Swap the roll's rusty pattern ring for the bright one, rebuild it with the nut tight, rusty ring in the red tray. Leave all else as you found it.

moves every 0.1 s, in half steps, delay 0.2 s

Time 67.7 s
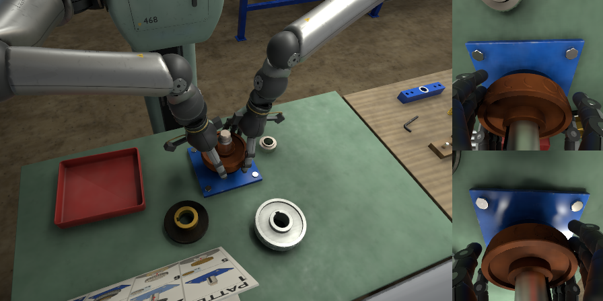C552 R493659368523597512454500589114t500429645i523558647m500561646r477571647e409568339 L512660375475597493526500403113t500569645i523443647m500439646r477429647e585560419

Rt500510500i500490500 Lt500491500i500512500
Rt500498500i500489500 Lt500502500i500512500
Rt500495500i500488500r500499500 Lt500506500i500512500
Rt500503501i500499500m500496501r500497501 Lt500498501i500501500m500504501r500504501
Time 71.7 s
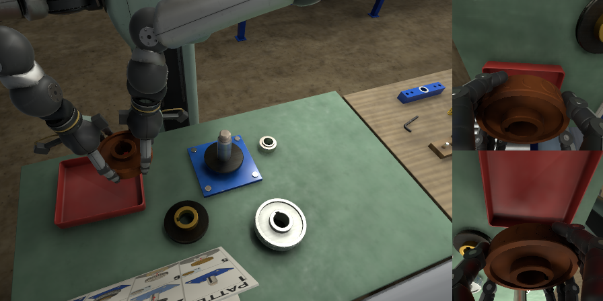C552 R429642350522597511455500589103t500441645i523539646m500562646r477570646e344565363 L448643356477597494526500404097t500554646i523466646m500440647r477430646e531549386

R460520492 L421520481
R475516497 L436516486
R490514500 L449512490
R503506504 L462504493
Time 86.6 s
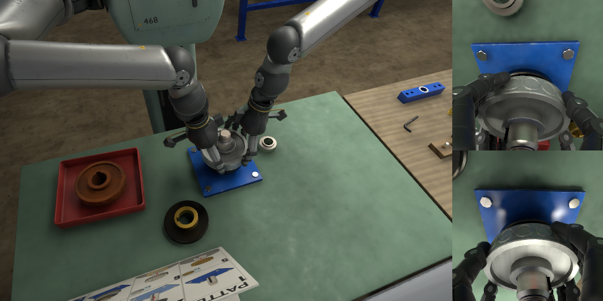C552 R493657367521597510456500590102t500442646i523538647m500562647r477570647e411565339 L513657375477597495526501403096t500554645i523469646m500441647r477431646e584557419

hold
R516496509
hold
Rt500524500i500490498m500487501r500486503 Lt500478500i500507499m500512501r500515503
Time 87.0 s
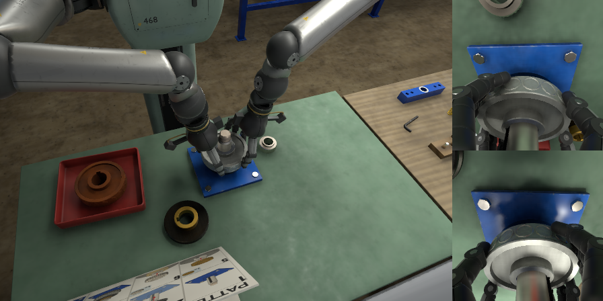C552 R493659367521597510456500590102t500442646i523538646m500562647r477570647e411566339 L513659375477597494526500403095t500554645i523470646m500442647r477431646e584557418

R512496508t500508501i500497500m500496501r500495502 L487496498t500492501i500502500m500504501r500505502
R507496507t500499500i500501500m500501500r500501500 L492496500t500501500i500499500m500499500r500499500
R501496504 L498496502
R496494503t500499500i500501500m500501500r500501500 L503494504t500501500i500499500m500499500
R492494502i500501500 L507494505i500498500m500499500r500499500
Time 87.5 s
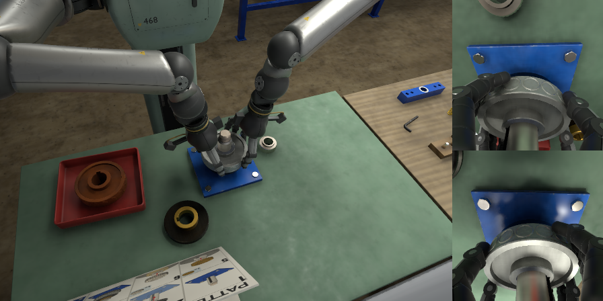C552 R493659367522597510456501590105t500440646i523539646m500563647r477572646e410566339 L513659375476597494525500403098t500556646i523469646m500440647r477430646e584557419

R489494496502498500500t500498500i500503500m500503500r500503499 L509494506t500503500i500496500m500497500r500497500
R487498484500486502500t500493500i500509500m500507500r500506498 L512498510500498498500t500507500i500491501m500493500r500494500
R486500472496472503500t500490499i500515500m500510499r500509495 L517500513501498494500t500509500i500484501m500490500r500492498
R485502456495454505500t500490500i500519500m500512497r500511494 L524502520502496491500t500510500i500479501m500488499r500491496
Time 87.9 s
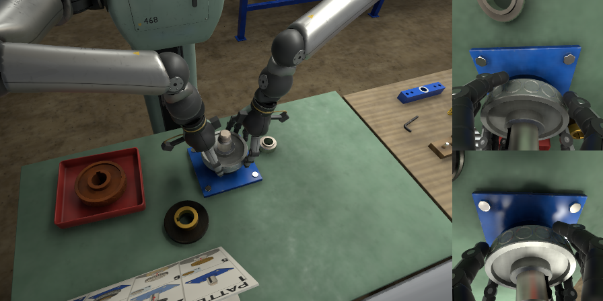C552 R492658367523597512454500589109t500438646i523541646m500565647r477573646e408566339 L515659376475597494525500403102t500558645i523467646m500438647r477428646e586557421

R480502439493438507500t500492500i500522500m500512495r500512492 L531502524504494489500t500508500i500478500m500489497r500491495
R475504425490424510500t500491498i500520499m500512493r500513491e528462507 L538504529504494487500t500508499i500482499r500494496
R473504414485412509500t500488495i500519496m500512492r500513491 L543504534505494485500i500486500m500497499r500498499
R472504410485406505500t500486492i500519492m500513491r500514491 L546504536505492485500t500503499i500488499m500500501r500501500
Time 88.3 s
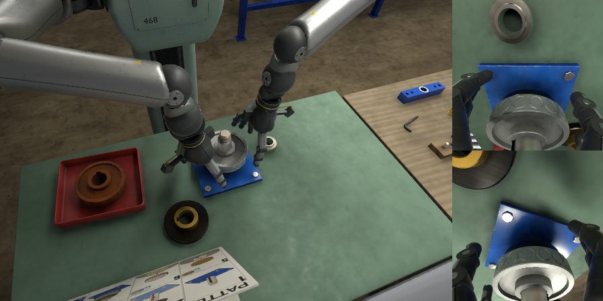C552 R488659355513598515423500564126t500427645i523563647m500579644r477586639e409563340 L521660380482598495529500404126t500568646i523444647m500425646r477418642e587556424

R471504414484408503500t500485491i500518491m500513492r500511493 L543504534505492485500t500501500i500492500m500502501r500502501
R472502422484418501500t500487491i500515491m500513492 L536504529505494485500m500503502r500503502e503490505
R477502433487430498500m500508495 L532502526504496487500m500504501r500503502e498490502
R480502451489448498500m500503498 L525500522504496489500m500503501r500503502
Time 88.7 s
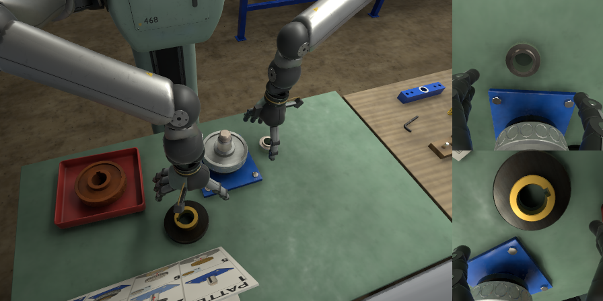C552 R481660336501600507400501501126t500414638i523585640m500593634r477600630e415555342 L532661387493600498534500406126t500572645i523430647m500424646r477418642e589555427

R485502466491464498500m500499500 L517500515503496493500m500503500r500503502
R491500484496482499500t500498499i500501499m500497502 L507500507m500503500r500503502
Rm500497502 L503500504r500503502
Rm500497502 Lr500503502
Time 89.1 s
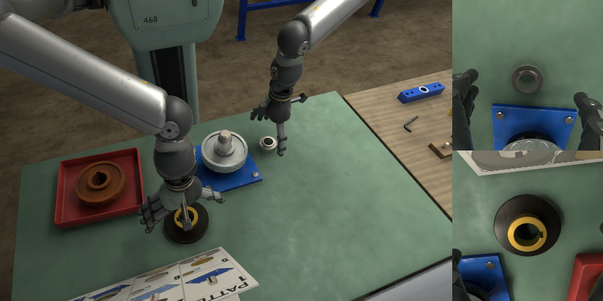C552 R478661325500600501406500466126t500407633i523591635m500598632r477601629e415551342 L537662391500600500536500407126t500572645i523430647m500428647r477421644e589554428

R498498502500500500500m500496502r500499500 Lr500503502
Rm500496502r500499501 Lr500504501
R498500502t500503502i500499501m500499500r500498501 L498500500t500499500i500502500m500501500r500504501
R500512502t500506505i500495504m500497502r500496503 L498510500500500498500t500496500i500505500m500505500r500506500
R500526502t500510507i500492507m500494504r500491505 L496524501t500492500i500508500m500508500r500508500
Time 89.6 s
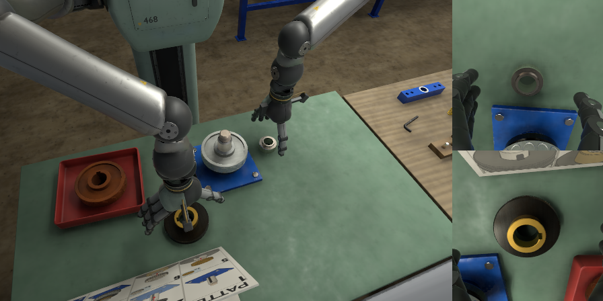C552 R478661325500600501406500465126t500406633i523592635m500593634r477600630e415551342 L537662391500600500536500407124t500571645i523430647m500430647r477425646e590554429

R500538500t500512508i500489508m500491507r500489507 L496536499t500490500i500510500m500510500r500510500e499534484
R500542500t500513508i500488508m500489508r500488508 L498544498t500491500i500511500m500511500r500511500e504548489
R502538502t500513507i500487507m500488508r500489508 L498540500t500493500i500511500m500511500r500511500e502542491
R502530502498502500500t500511504i500488504m500488506r500489507 L498530502t500494500i500511500m500511500r500511500
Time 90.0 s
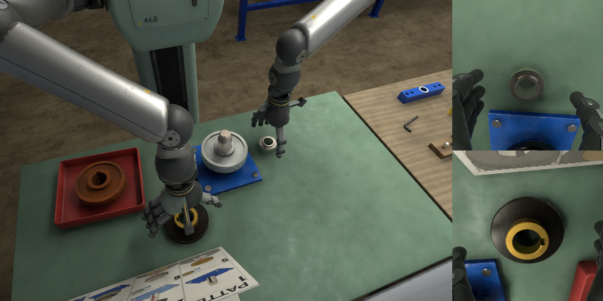C552 R478668325500600501406500465126t500415640i523584641m500587639r477591636e417556342 L537668391501600500536500407107t500563645i523439647m500439647r477436647e590561426

R498516502t500510502i500488502m500487504r500489507 L498514502t500494500i500511500m500511500r500511500
Ri500489500m500488502r500488505 L498504500t500494500i500511500m500511500r500511500
Rt500501500i500490500m500490501r500488503 Lt500493500i500511500m500511500r500511500
Ri500490500m500491500r500488502 Lt500492500i500512500m500511500r500512500
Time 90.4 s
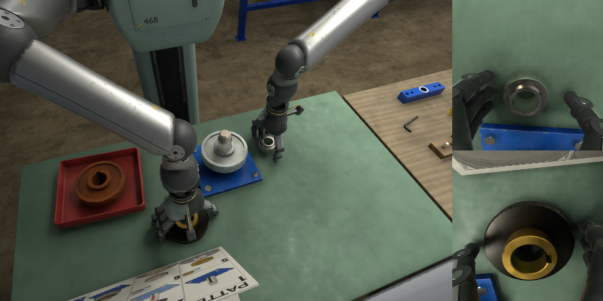C552 R479673325500600500406500466126t500427645i523570647m500574646r477580643e419559341 L537674391501600500536500407089t500557646i523450647m500450647r477447647e590564425

Rt500499500i500489500m500491500r500490500 Lt500491500i500512500m500512500r500512500
R500498500t500504500i500488500m500501500r500490500 Lt500490499i500512500m500512500r500512500
Rt500508500i500501500m500502501r500490500 Lt500490499i500512500m500500499r500512500
Rt500511500r500490500 Lt500490500i500512500r500512500
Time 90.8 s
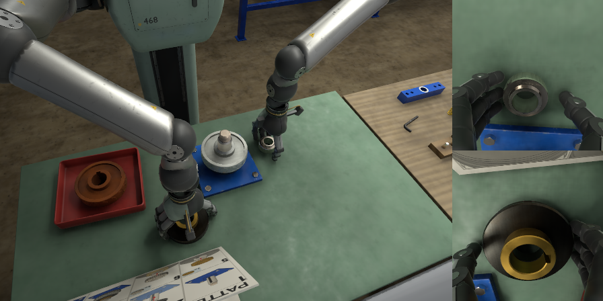C552 R478673325500600500406500466118t500428645i523559646m500564646r477566647e418559341 L537674391501600500536500407070t500550646i523464647m500463647r477460647e590564425

Rt500511499r500489500 Lt500490500i500512500r500512500
Rt500503502i500492501m500495501r500496501 L498498502t500489500m500498500r500512500
Rt500514503i500484501m500489502r500489502 Lt500488500i500499500r500512500
Rt500527504i500478501m500483502r500482502 Lt500495499i500504498m500503500r500502499
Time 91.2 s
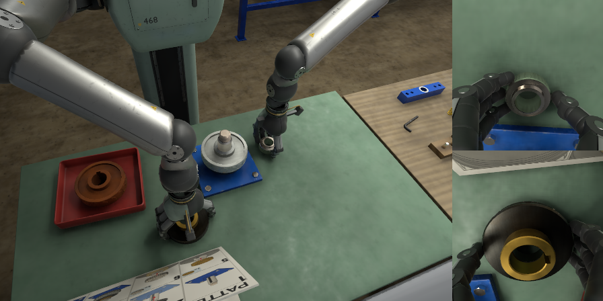C552 R479673325500600500406500466113t500435645i523560646m500566647r477560646e419559341 L537674391501600500536500407058t500539645i523475647m500464646r477474647e590564425

Rt500531502m500483502r500480501 Lt500484496i500511496m500509499r500506497
Rt500533501i500478500m500483502r500479501 Lt500474492i500518494m500514498r500512495
Lt500471490i500519493m500514497r500515494
Lt500470490i500521493m500514497r500517494
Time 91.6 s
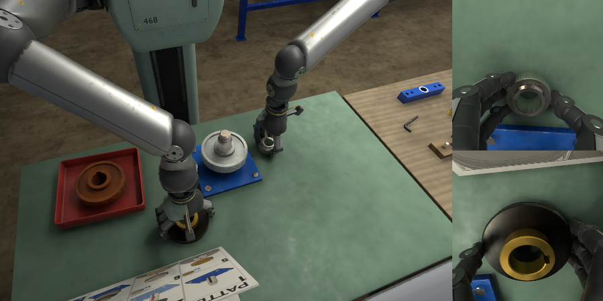C552 R478673325500600500406500466109t500436646i523557647m500563647r477558647e418559341 L537674391501600500536500407053t500536645i523477647m500465646r477478647e590564425

R500496502 L498494502
R500486502 L498482502500496500500
R500474502500502500500 L500466500500486500500r500516495
R500456500498514498500 L500458498500468500500
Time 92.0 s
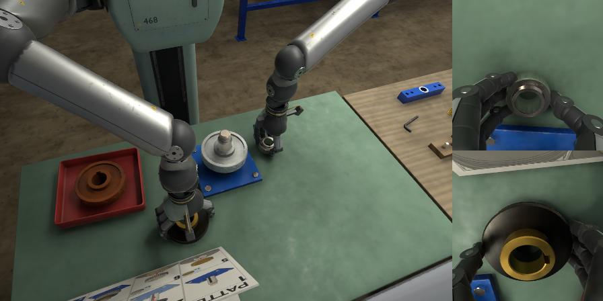C552 R478673325500600500406500466109t500436646i523557647m500563647r477558647e418559341 L537674391501600500536500407049t500534645i523477647m500468646r477478646e590564425

R498442498498530498500 L500454500500450498500
R499436504500540500500 L500456500500442498500
R502426512500546500500 L501460496500440500500e499482506
R508428519500548500500 L502464498500440500500e499482506
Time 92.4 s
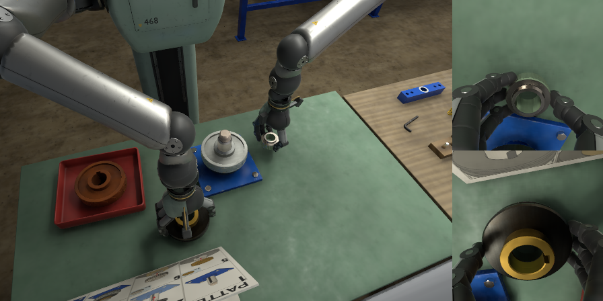C552 R479667324500600500403500477109t500436646i523557647m500563647r477558647e416556341 L537666390501600500557500418049t500534645i523477647m500468646r477479647e590561427

R511436526500548500500 L502464498500440500500e499484506
R515442534500548500500 L500464500500440500500e499486506
R518442539498548500500 L502464498500440500500e499486506
R520444547498548502500 L500464498500442500500e497484505
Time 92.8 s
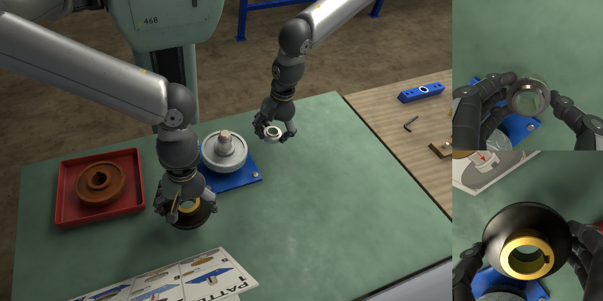C552 R480655328500600500401500513109t500436646i523557647m500563647r477558647e414551342 L538659389500600501588500452049t500534645i523477647m500468646r477479647e591557430

R523444555500548500500e523472512 L502464498500440500500e491468506
R526446560500548500500e523470514 L502466500500440500500e491468506
R527446564500548500500e530466518 L500466500500440498500e495480503
R530450569500546500500e535462522 L500466498500440498500e496488503
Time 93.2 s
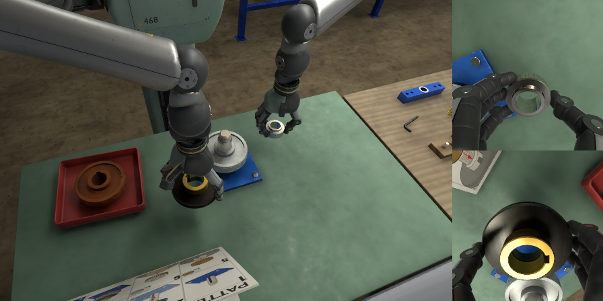C552 R485644338500600500413500549109t500436646i523557647m500563647r477558647e416547344 L538651388500600501600500496049t500534645i523477647m500468646r477479647e590552432

R533452573500546500500e537468521 L501464496500440500500e493476505
R531460573500542500500e540466525 L502464498500442500500e491466508
R530464571500538498500e540468525 L500466498500442500500e492474510
R527470564500532500500e536482519 L500466498500440500500e496484509
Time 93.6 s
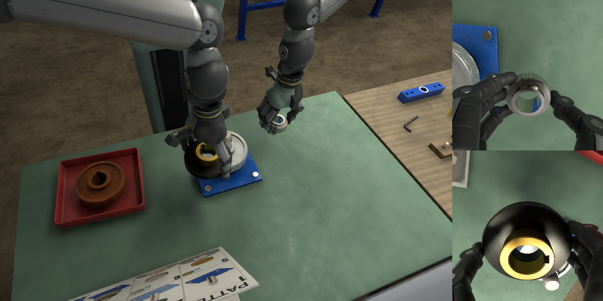C552 R492635353499600500436500577109t500436646i523557647m500563647r477558647e423540348 L539644387500600501591500541049t500534645i523477647m500468646r477479647e590547434

R523478555502526500500e531496514 L500466498500440500500e497486505
R519486543502520498500e526500509 L499466496500442500500e489472506
R513490534500514498500e522502508 L499466496500442500500e487472507
R507496525500510500500e517504505 L498468498500448498500e493482505
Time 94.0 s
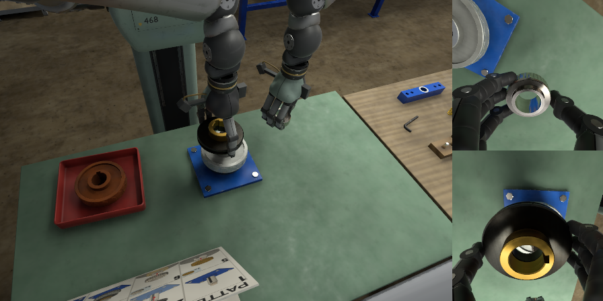C552 R499631367499600500457500590109t500436646i523557647m500563647r477558647e431536352 L540637387499600500564500577049t500534645i523477647m500468646r477479647e589542436

R503500518500506500500e515506503 L498474500500458498500e496492503
R500498510e506504501 L498484502500476500500e498498500
Re502500502 Le500500498
hold
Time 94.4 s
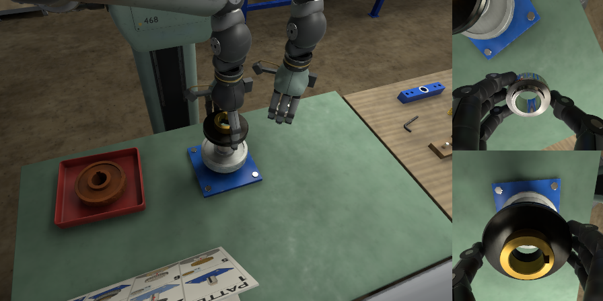C552 R502632372499600500465500594109t500436646i523557647m500563647r477558647e435537353 L540631386500600500530500595049t500534645i523477647m500468646r477479647e587537438

hold
hold
hold
hold
R498490500
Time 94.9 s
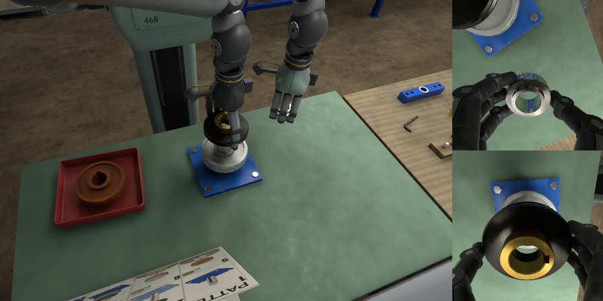C552 R502632373499600500465500594109t500436646i523557647m500563647r477558647e435537353 L540631386499600500527500596049t500534645i523477647m500468646r477479647e587537438

hold
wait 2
R497500505500502500500
R495512507500504500500e504510497
R495518505e505514497
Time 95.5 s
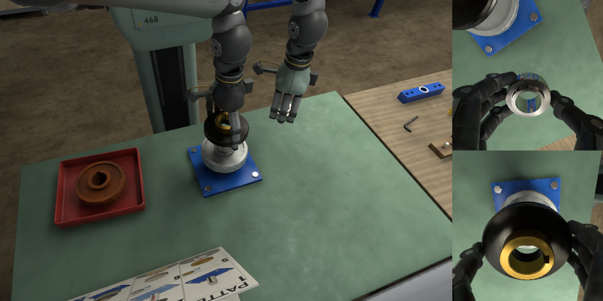C552 R502633372499600500465500594109t500436646i523557647m500563647r477558647e435537353 L540631386499600500527500596049t500534645i523477647m500468646r477479647e588537438

R496516503e505514497
R498514502500500498500e505512497
R496514503e505512497
R496516503e505512497
